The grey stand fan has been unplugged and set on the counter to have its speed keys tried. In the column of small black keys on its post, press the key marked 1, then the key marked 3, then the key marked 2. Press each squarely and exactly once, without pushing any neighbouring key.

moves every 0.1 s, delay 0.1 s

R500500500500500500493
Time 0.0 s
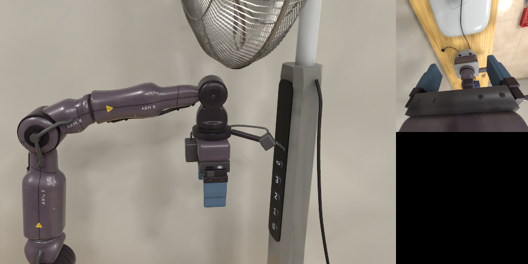C520 R505585406500600500509500400094e431553403

R501501500499500497500
R502502499498501493487
R503504499497502487500
R504505499496502483487
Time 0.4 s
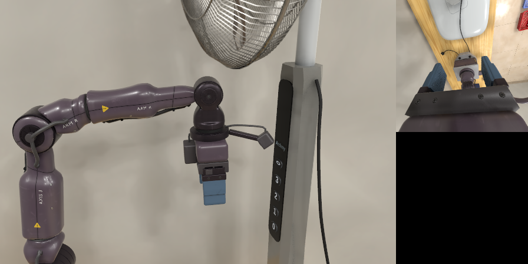C520 R506586405510599497508497400074e427552402

R505505500496501481500
R506504499496501481487
R506504499497500481500
R506504500498500480486
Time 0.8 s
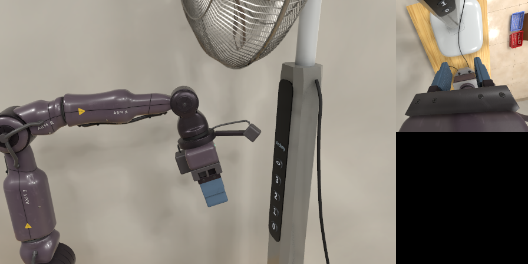C520 R508588405537593492505490401048e416553402

R506503500498499480500
R506503500498499480485
R507503500499498480500
R507503501500498481488
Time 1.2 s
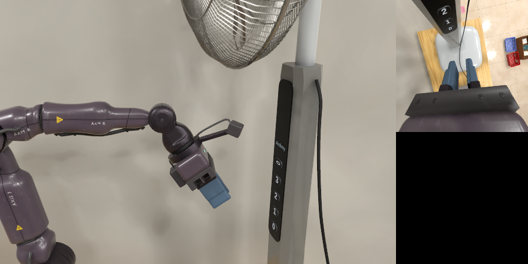C520 R511590405563577491503487401019e405555402

R507502501500497481500
R507502501500497480495
R508502501501496480500
R508502502502495481500
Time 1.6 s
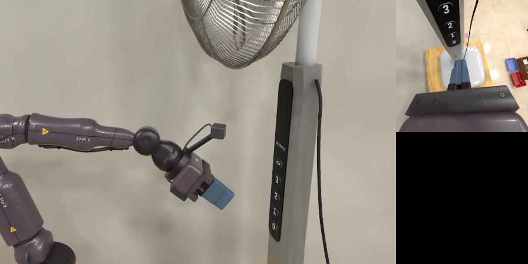C520 R514591406582557495504487401000e399557402

R508501503503495481500
R509501503503494481500
R509501503504493482500
R509502504505492483500
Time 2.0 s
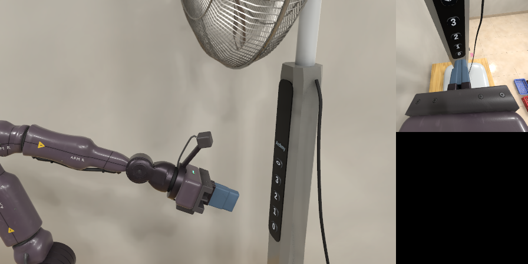C520 R517592407594533505509490401000e399557400

R509501503505492485500
R508501503505493488500
R505500502503495492500
R502500501
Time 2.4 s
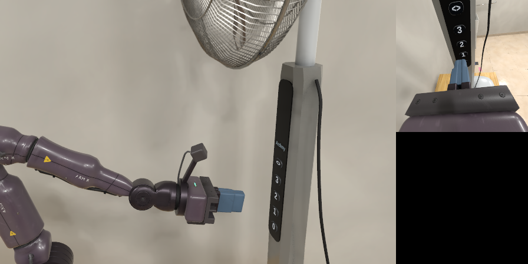C520 R521592408598515517518494402000e404555395

hold
hold
R502501500501500500500
R511507499503497496500
R520514499505494492500
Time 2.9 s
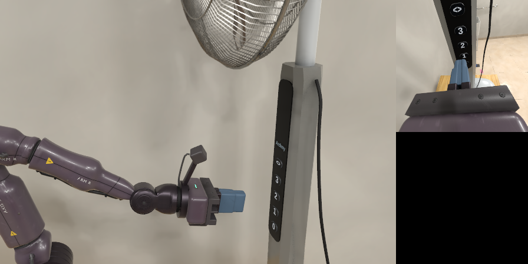C520 R521593408598513518518495402000e408555395

R524517500505493491500
R524514501505494493500
R521508502503496496500
R518502503
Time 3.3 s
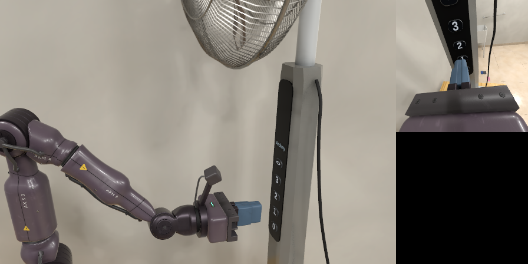C520 R531599408596501527527500404000e427553400

R514499503
R510500503
R507500502
R505500502
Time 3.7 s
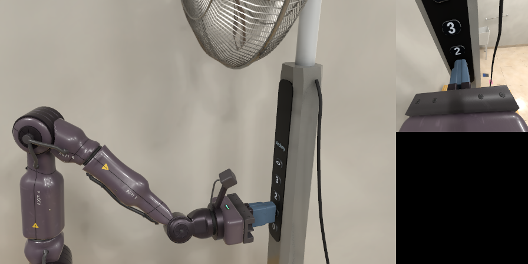C520 R537599410596500528528500404000e431553402

hold
hold
R495499499
R488498497
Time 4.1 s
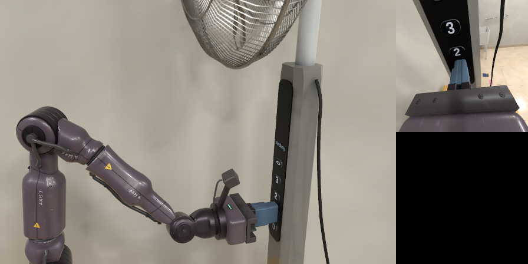C520 R537599410596500528528500404000e431553402

R485489496
R487479496
R493469498
R498466500
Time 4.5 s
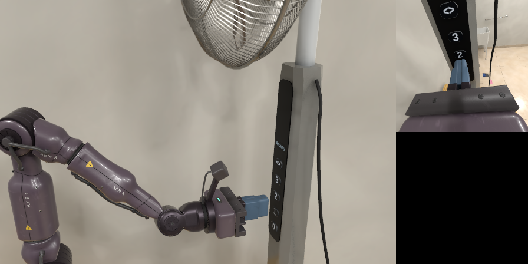C520 R532591408596500527527500404000e420553398

R504470502
R509479503
R511489503
R511496504
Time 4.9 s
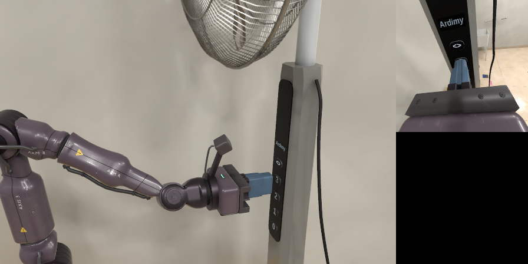C520 R535582409596500527527500404000e418553397

R510499503
R507500502
R504500501
hold
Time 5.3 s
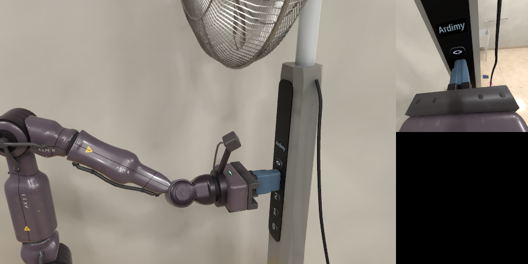C520 R537581410596500528528500404000e421553398

hold
R495500498
R489502497
R488509496
R491517497
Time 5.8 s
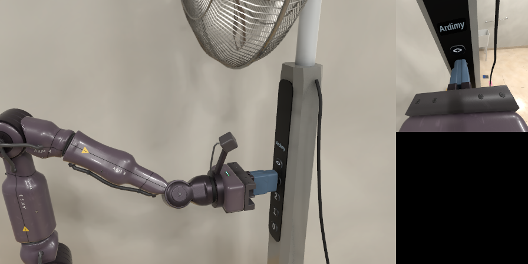C520 R534582409596500528528500404000e418553397

R497521499
R504519501
R509511502
R510504502
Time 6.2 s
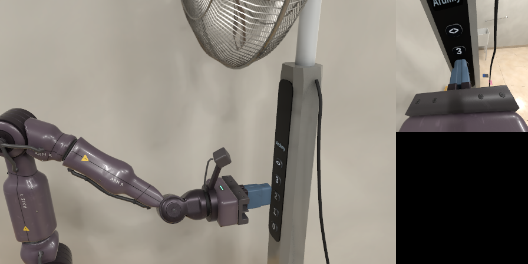C520 R534590409596500527527500404000e423553399

R509500503
R507500503
R504500501
hold
